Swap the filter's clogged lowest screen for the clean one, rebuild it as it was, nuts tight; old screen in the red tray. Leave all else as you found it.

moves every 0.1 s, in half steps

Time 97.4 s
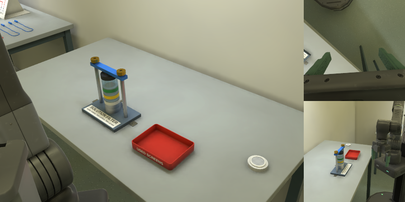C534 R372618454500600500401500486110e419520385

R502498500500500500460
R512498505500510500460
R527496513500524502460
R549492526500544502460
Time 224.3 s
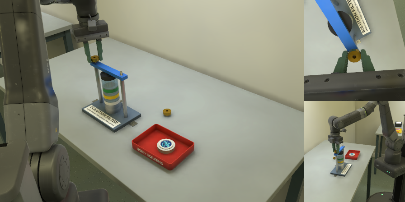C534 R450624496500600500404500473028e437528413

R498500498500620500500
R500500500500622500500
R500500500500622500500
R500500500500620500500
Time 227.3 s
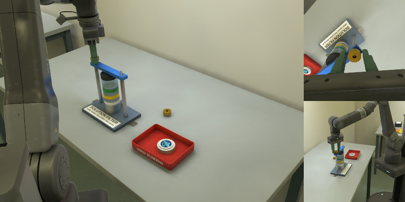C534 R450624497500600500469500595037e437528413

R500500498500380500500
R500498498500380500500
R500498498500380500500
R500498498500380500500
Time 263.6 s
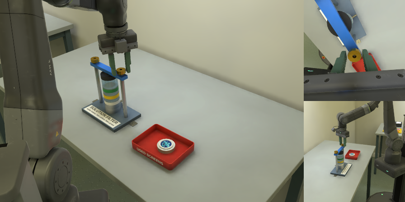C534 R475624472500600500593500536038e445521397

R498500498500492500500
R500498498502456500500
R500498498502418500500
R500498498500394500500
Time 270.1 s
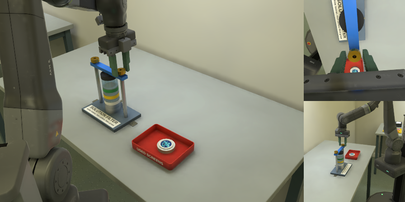C534 R475624472500600500563500578037e445521396

R500500498500382500500
R500500498500380500500
R498498498500380500500
R498498498500380500500
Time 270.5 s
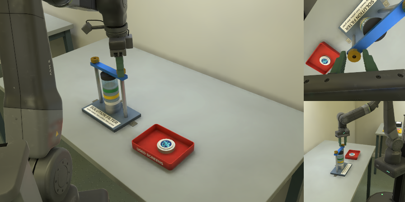C534 R475624472500600500479500598037e445521396

R500498498500378500500
R500500498500378500500
R500500498500380500500
R498500498500380500500
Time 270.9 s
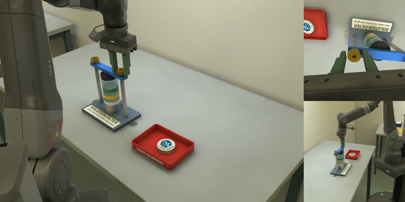C534 R475624472500600500411500545037e445521396

R498498498500380500500
R500498498500380500500
R500498498500380500500
R500500498500378500500
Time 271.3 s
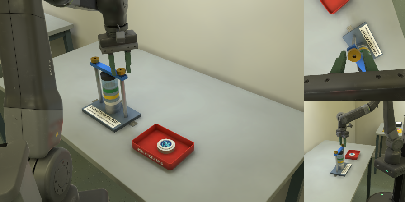C534 R475624472499600500409499459037e445521397

R498500498500378500500
R498498498502380500500
R498498498502380500500
R500498498500380500500
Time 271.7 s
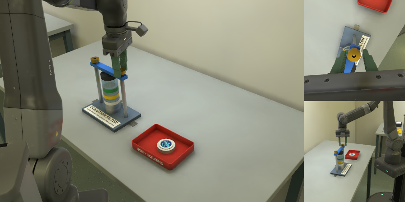C534 R475624472500600500476500403037e445521396

R500500500500380498500
R500500500500380500500
R498498498500382500500
R500498498502390500500
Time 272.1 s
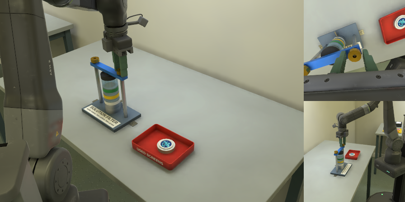C534 R475624472500600500559499419037e445521397

R498498498502418500463
R500500498500460500500
hold
hold
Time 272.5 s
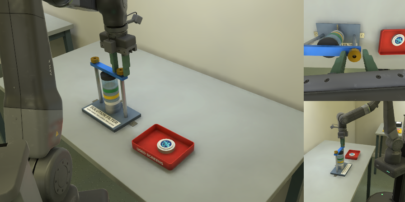C534 R475624472500600500579500438029e445521397

R498498498
hold
R498498498500524500500
R498498498500564500500
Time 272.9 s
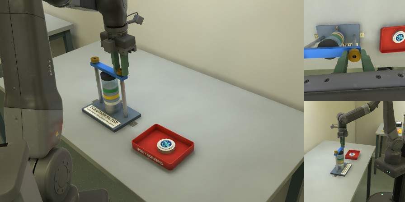C534 R475624472500600500570500428028e445521397

R498498498500596500500
R498498498500612500500
R498498498500618500500
R498498498500620500500
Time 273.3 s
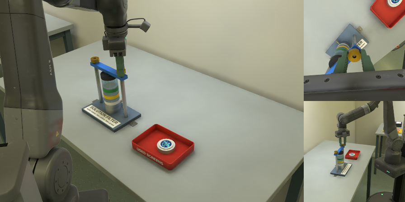C534 R475624472500600500494500400028e445521397

R498498498500620500500
R498498498500622500500
R498498498500622500500
R498498498500620500500
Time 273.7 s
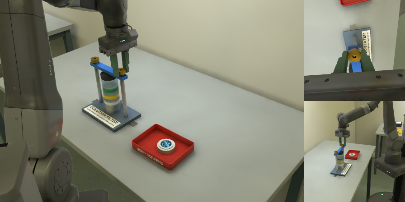C534 R475624472500600500418500442028e445521396

R498498498500620500500
R498498498500620500500
R498498498500622500500
R498498498500622500500
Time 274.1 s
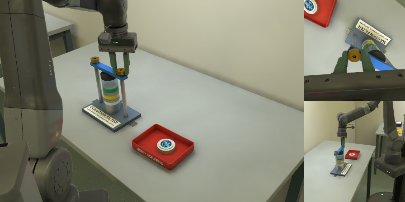C534 R475624472500600500404500528028e445521396

R498498498500620500500
R498498498500620500500
R498498498500620500500
R498498498500620500500
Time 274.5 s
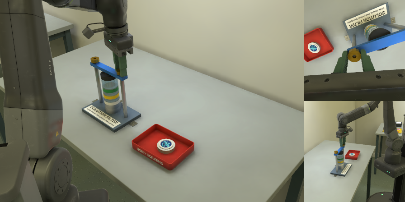C534 R475625472500600500461500592028e445521396

R498498498500622500500
R498498498500622500500
R498498498500620500500
R498498498500620500500
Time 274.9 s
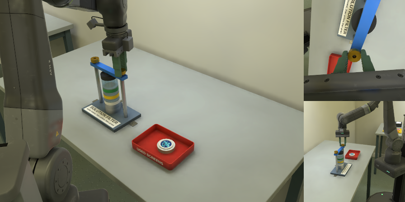C534 R475625472500600500547500588028e445521396

R498498498500618500500
R498498498500610500500
R498498498500582500500
R498498498500540500500
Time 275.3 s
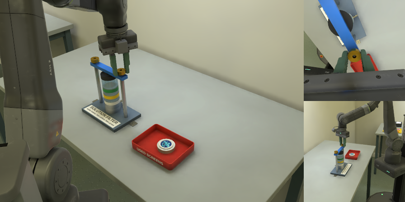C534 R475625472500600500593500538028e445521397

hold
hold
R498498498500500500510
R498498498500500500509
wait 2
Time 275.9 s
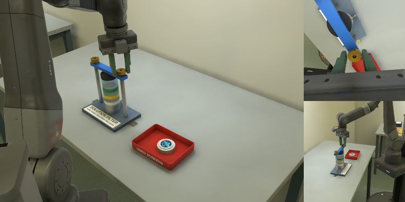C534 R475625472500600500593500536038e445521397

hold
hold
R500500498500492500500
R500500498500458500500
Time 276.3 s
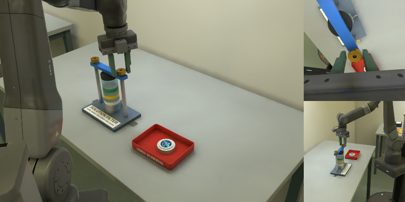C534 R475625472500600500591500542037e445521397

R500498498500418500500
R498498498500394500500
R498498498500384500500
R498500500500380500500
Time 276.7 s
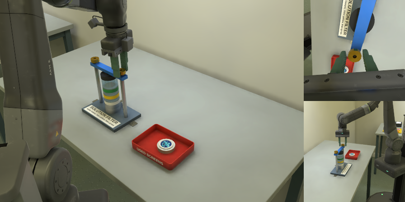C534 R475624472500600500534500594037e445521396

R500500500500380500500
R500498498500380500500
R500498498500380500500
R498498498500378500500
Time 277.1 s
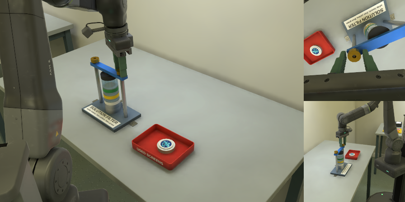C534 R475624472500600500448500586037e445521396

R498500498500378500500
R500500498500380500500
R500498498500380500500
R500498498500380500500
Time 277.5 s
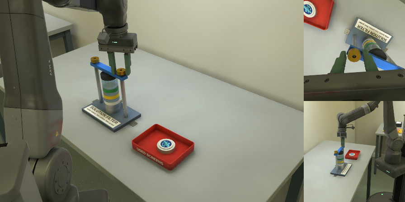C534 R475624472500600500401500513037e445521397

R498498498500380500500
R498500498500380500500
R498500498500378500500
R500498498500378500500
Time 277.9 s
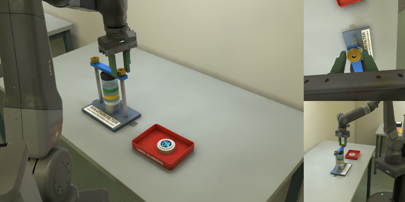C534 R475625472500600500428500431037e445521397

R500498498500380500500
R500500498500380500500
R500500498500380500500
R498498500500380500500
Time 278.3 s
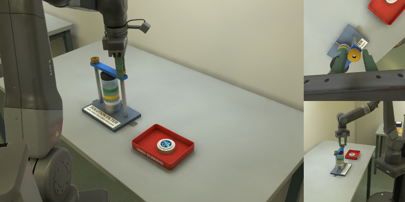C534 R475625472500600499509499400037e445521397

R498498500502380500500
R498500498502386500500
R500498496500400500463
R500498498500440500500
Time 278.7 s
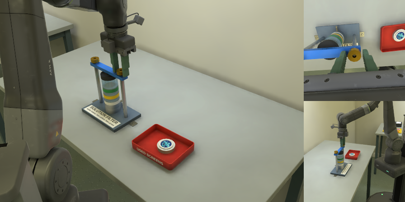C534 R475624472500600499576500435036e445521397

R500498500500478500500
hold
R498500500502508500500
R498500498500544500500
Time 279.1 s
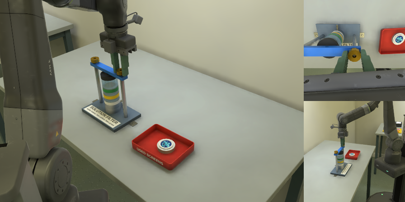C534 R475624472500600500575500433028e445521397

R498500498500582500500
R498500498500606500500
R498500498500616500500
R498500498500620500500
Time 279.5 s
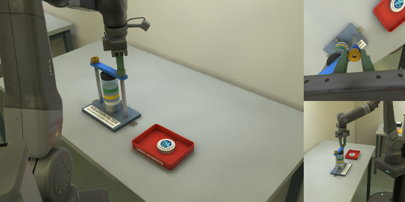C534 R475624472500600500505500400028e445521397

R498500498500620500500
R498500498500620500500
R498500498500620500500
R498500498500622500500
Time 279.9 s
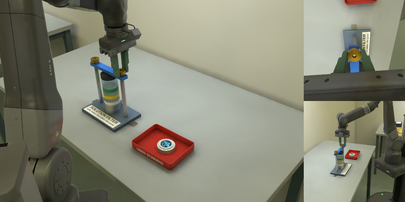C534 R475625472500600500426500433028e445521397

R498500498500622500500
R498500498500620500500
R498500498500620500500
R498500498500620500500
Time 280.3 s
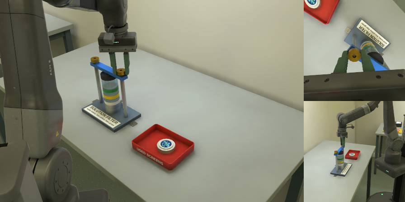C534 R475625472500600500401500516028e445521397

R498500498500622500500
R498500498500622500500
R498500498500620500500
R498500498500620500500
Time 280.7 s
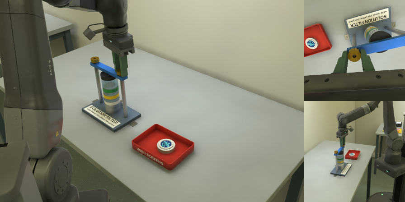C534 R475625472500600500451500587028e445521397

R498500498500620500500
R498500498500620500500
R498500498500622500500
R498500498500622500500
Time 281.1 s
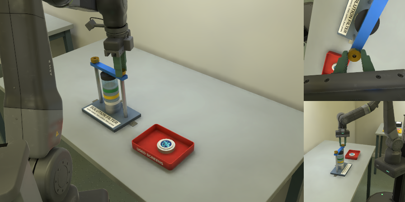C534 R475625472500600500538500593028e445521397

R498500498500620500500
R498500498500612500500
R498500500500600500500
R498500500500562500500
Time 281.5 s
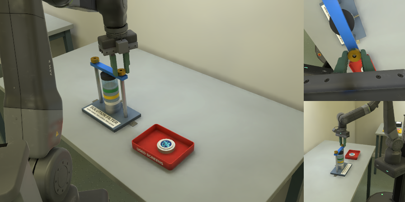C534 R475625472500600500592500540028e445521397

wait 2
R498500500500500500500
hold
R498500500500500500510
R498500500500500500509
hold
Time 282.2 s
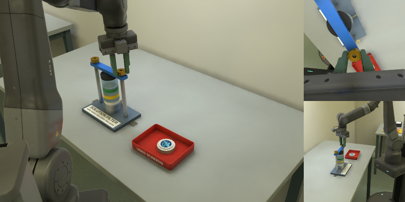C534 R475625472500600500593500536028e445521397

hold
hold
hold
R500498498500492500500
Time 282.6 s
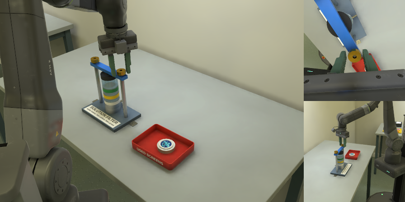C534 R475625472500600500593500537037e445521397

R500498498500456500500
R500498498500418500500
R498500498502394500500
R498500498502384500500
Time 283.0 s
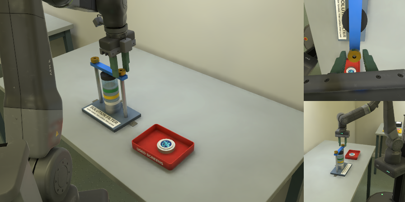C534 R475625472500600501554499584037e445521397

R498498498500380500500
R500498498500380500500
R500500498500380500500
R500500498500380500500
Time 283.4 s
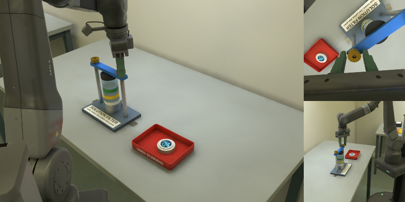C534 R475625472500600500468500595037e445521397

R498498498500380500500
R498498498500378500500
R500498498500378500500
R500500498500380500500
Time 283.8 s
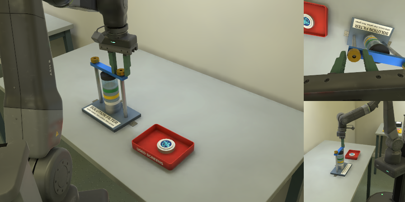C534 R475625472499600500406499534037e445521397

R500500498500380500500
R498498498500380498500
R498498498500380498500
R498498498500380500500
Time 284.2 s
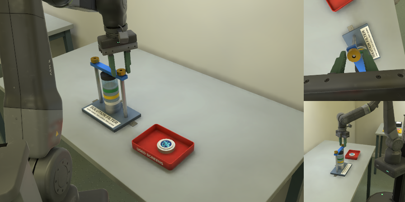C534 R475625472500600500414500449037e445521397

R500500500500378500500
R500500500500378500500
R500500498500380500500
R498498498500380500500
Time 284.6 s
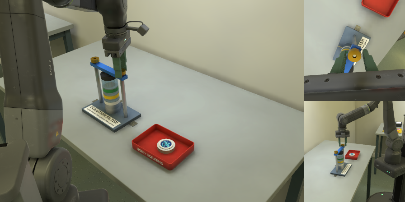C534 R475625472500600499486499401037e445521397

R498498498500380500500
R500498498500380500500
R500498498500386500500
R500500498500400500463
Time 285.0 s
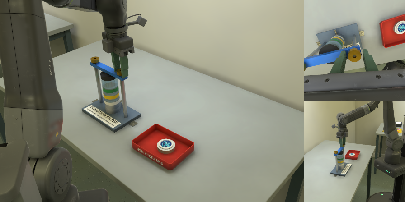C534 R475625472501600499566499425037e445521397

R498500498500440500500
R498498498500478500500
hold
hold
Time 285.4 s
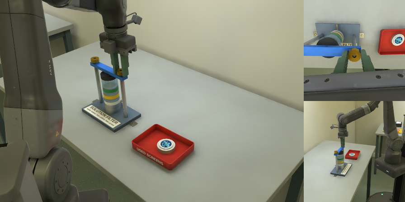C534 R475625472501600499579499438028e445521397

hold
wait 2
R500500500502540500500
R500500500502580500500
R500500500502602500500
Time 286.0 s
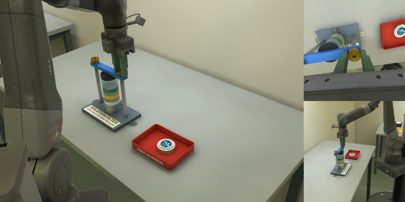C534 R475625472501600499558499418028e445521397

R500500500502608500500
R500500498502612500500
R500500498502612500500
R500500498500612500500
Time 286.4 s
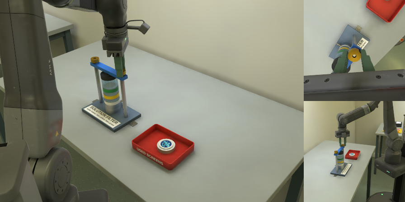C534 R475625472500600499480499402028e445521397

R500500498500614500500
R500500498500614500500
R498500498500612500500
R498500498500612500500
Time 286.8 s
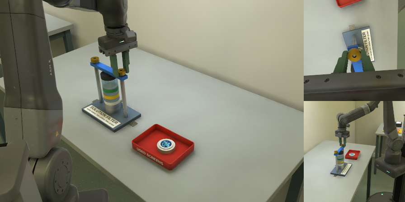C534 R475625472500600500414500449028e445521397

R498500498500612500500
R498500498500612500500
R498500498500614500500
R498500498500614500500
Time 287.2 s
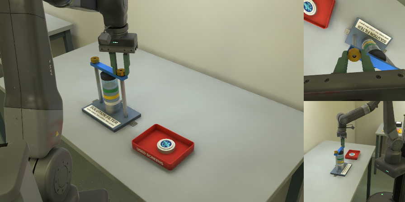C534 R475625472500600500405500530028e445521397

R498500498500612500500
R498500498500612500500
R498500498500612500500
R498500498500612500500
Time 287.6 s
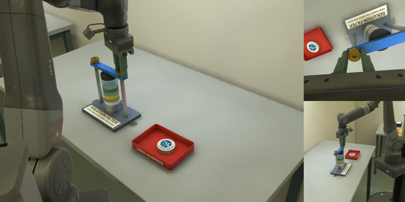C534 R475625472500600500458500591028e445521397

R498500498500614500500
R496500498500614500500
R496500498500612500500
R496500498500606500500
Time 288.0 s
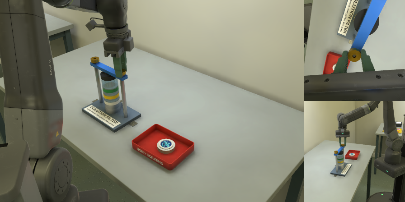C534 R475625472500600500539500592028e445521397

R498500500500594500500
R498500498500560500500
hold
hold
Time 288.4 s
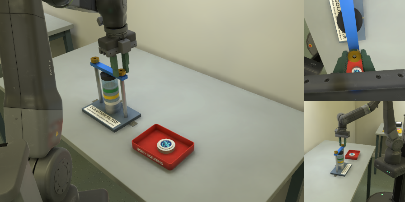C534 R475625472500600500574500567029e445521397

hold
R498500498500502500515
hold
hold
hold
